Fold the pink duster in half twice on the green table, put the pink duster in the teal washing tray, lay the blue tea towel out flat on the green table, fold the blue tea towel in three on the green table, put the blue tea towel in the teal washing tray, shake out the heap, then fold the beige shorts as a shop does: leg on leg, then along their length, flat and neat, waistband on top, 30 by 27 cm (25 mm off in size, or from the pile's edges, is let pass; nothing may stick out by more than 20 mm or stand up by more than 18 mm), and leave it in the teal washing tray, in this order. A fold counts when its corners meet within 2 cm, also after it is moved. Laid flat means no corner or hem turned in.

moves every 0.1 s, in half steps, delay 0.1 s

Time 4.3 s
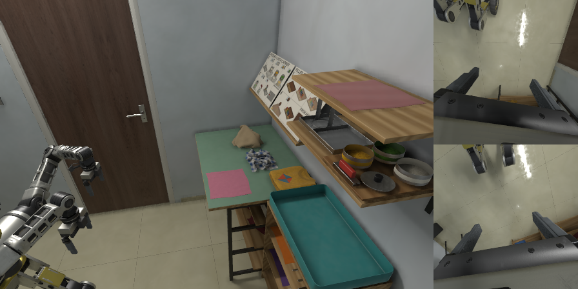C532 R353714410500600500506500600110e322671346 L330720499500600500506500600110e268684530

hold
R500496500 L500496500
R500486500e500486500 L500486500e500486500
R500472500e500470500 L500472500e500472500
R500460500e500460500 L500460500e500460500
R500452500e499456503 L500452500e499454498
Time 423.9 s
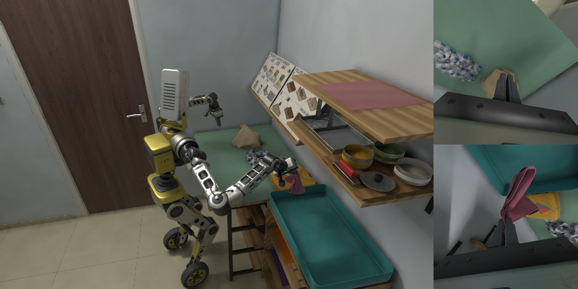C532 R591701489568563539427564523005e495691433 L496707636518598511450500587003e429677668

R559512466500524500500
R561512469500524500500
R561514474500524500500
R560516478499524498500
R562522482499522498500
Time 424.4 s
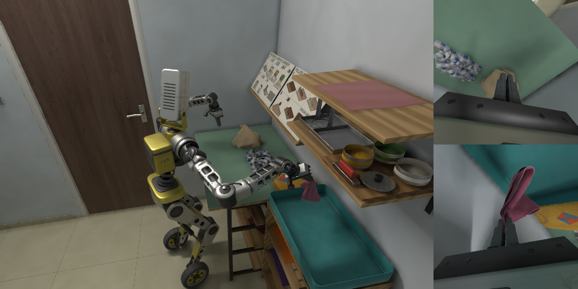C532 R608705480574563523434564539005e503682436 L496707636518598511450500587003e429677668

R560528487500516500500
R557532491500512500500e542476532
R551538493500512500500e543488534
R546544495500510500500
R536552497500508500500
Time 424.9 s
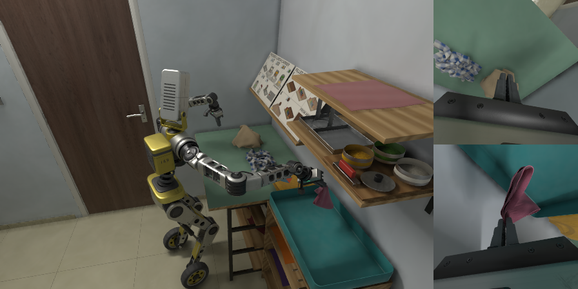C532 R624713477577563511441564549005e514674444 L496707636518598511450500587003e429677668

R526558500500508500500
R514562503
R502562506
R484550518498498501500
R465536530496494502500
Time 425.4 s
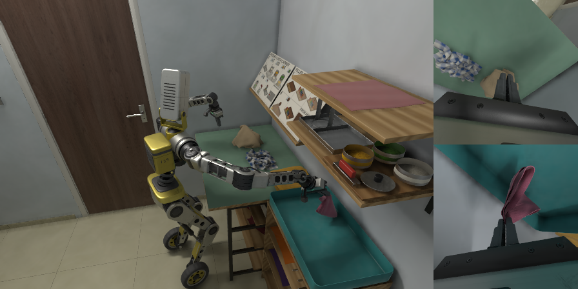C532 R630729477577563507443564552005e521675451 L496707636518598511450500587003e429677668

R454528535495490504500
R452528536493488505500
R459532531492488506500
R466534523492488506500
R475530517493488505500
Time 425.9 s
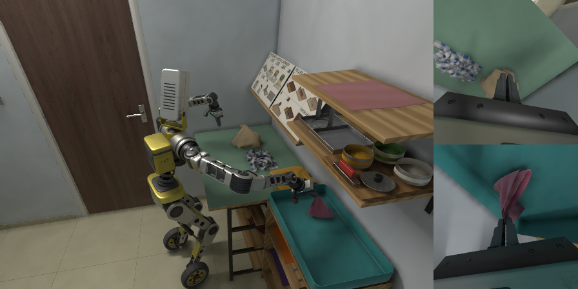C532 R619738486574566510437565543005e518677448 L496707636518598511450500587003e429677668

R481522512497492503500
R490512507498496501500
hold
hold
hold
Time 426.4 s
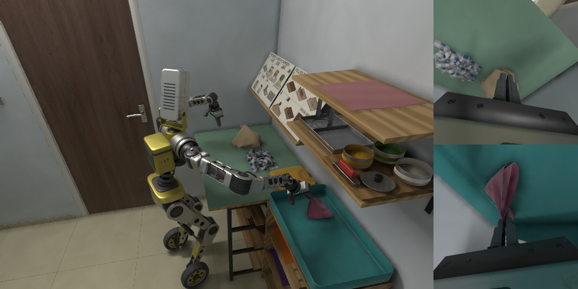C532 R615743489572568512433565537005e518678448 L496707636518598511450500587003e429677668

hold
hold
hold
R499500498
hold
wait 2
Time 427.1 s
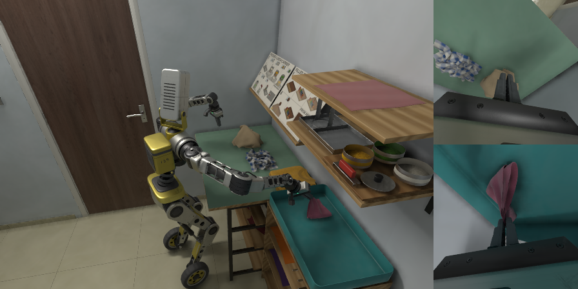C532 R615743488572568512433565537005e518678447 L496707636518598511450500587003e429677668

R495506504498498501500
R489514509494494502500
R483524512491490504500
R481532512489488505500
R481536512489488505500
R482538514489488505500
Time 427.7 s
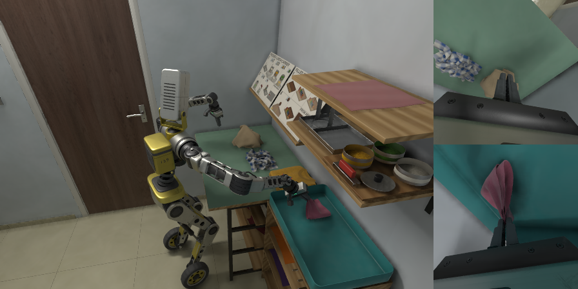C532 R611748491570571513429565528005e518679448 L496707636518598511450500587003e429677668

R484540513492488506500
R486538508493488505500
R491530504495492504500
R495520504496496502500
R498510501496498502500
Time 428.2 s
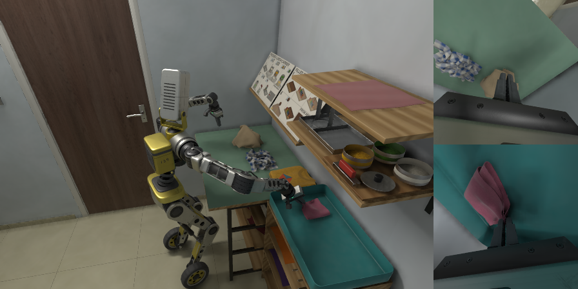C532 R607758493565575514424563516005e520680451 L496707636518598511450500587003e429677668

hold
hold
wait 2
R503498501
R504498500500500500509
R506496499
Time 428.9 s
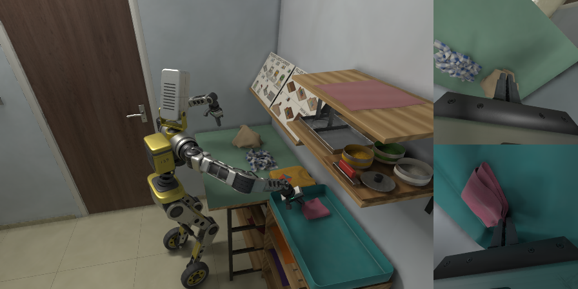C532 R607759494564575514424563514005e521680451 L496707636518598511450500587003e429677668

R506494499500500500512
R506494499
hold
R502500499
hold
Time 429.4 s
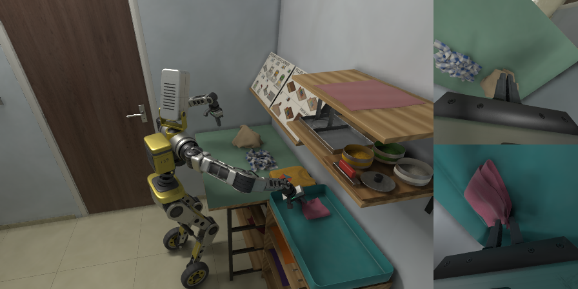C532 R609758493565575514424563514017e521680452 L496707636518598511450500587003e429677668

hold
R500500500
hold
R497498499
R493498499
R488496497
R483492496
R481490495
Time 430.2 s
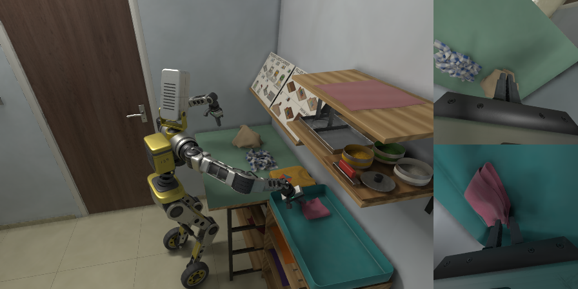C532 R607757493564575514424563514017e520680450 L496707636518598511450500587003e429677668

R479488496
R482484495499500503500
R484480494498502510500
R486480493497504514503
R490480491497504514500
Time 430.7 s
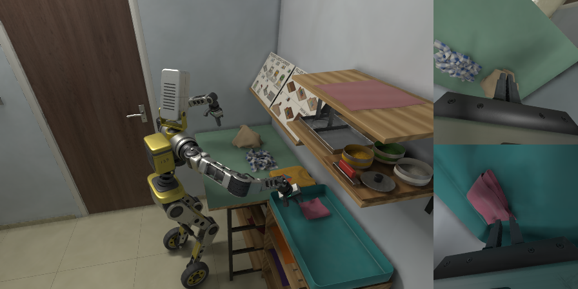C532 R602753491561578512421560514017e516679446 L496707636518598511450500587003e429677668

R492480491497504514500
R494482492497504512500
R496484495497502508500
R498488496498502505500
R498492496500502504500
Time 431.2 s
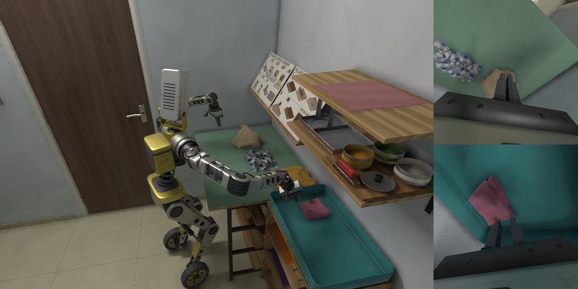C532 R600748489553584508416551515020e515678445 L496707636518598511450500587003e429677668

hold
hold
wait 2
R504502505498496505500
R506502508495494513496
R506500515493490518500
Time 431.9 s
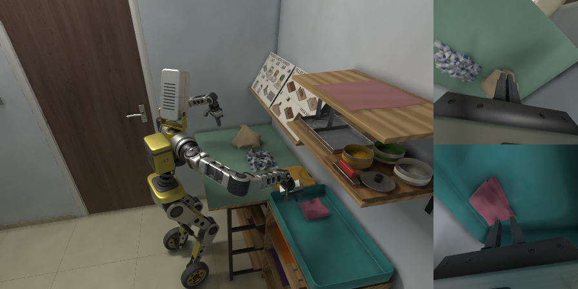C532 R600747489550586508414549515020e516677446 L496707636518598511450500587003e429677668

R508500518492488521497
R509500520491488524500
R510502522490486526497
R510502522490486528500
R510500522492488527500
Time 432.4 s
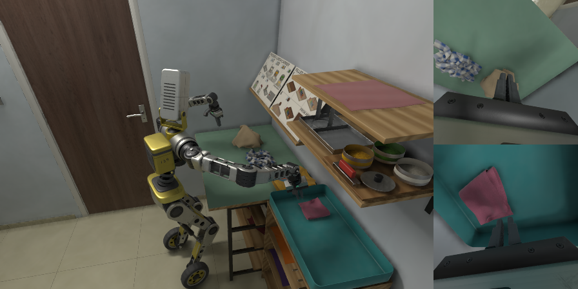C532 R602748494530595505405530502010e526675457 L496707636518598511450500587003e429677668

R508500523492490523500
R506500519495492519497
R506500515496494515500
R504500509496496511500
R501500506498498505500
